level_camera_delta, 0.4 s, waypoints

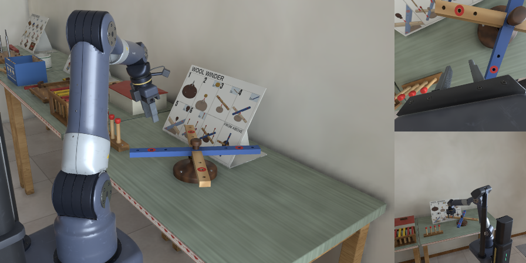R -144 460 1247, 20 97 14, 57 0 -82, 42. Base. Camera 625, 1 38 92, 100 -3 0

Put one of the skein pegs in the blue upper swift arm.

R444507533508441494500 B500500500
